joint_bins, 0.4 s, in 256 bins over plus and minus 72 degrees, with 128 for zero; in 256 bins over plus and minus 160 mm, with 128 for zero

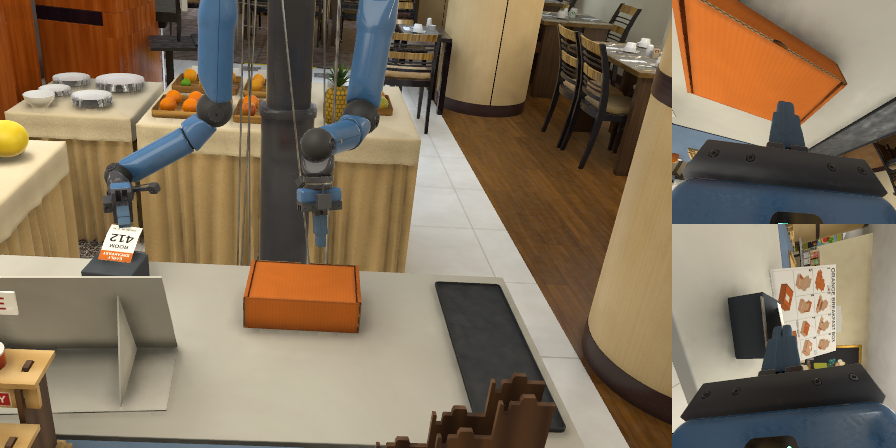R joints 81 -6 68 79 -88 -28, 333 -429 898, 96 20 -19, 18 4 98, 0. L joints -28 8 93 -11 -86 37, 506 39 943, 31 5 -95, -17 99 0, 0. Torso joints 824. Base. Camera 1836 -146 1643, -89 15 -44, 13 99 6

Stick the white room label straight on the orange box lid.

115 125 151 120 128 151 0 128 128 128 128 128 128 0 128 128 128 128
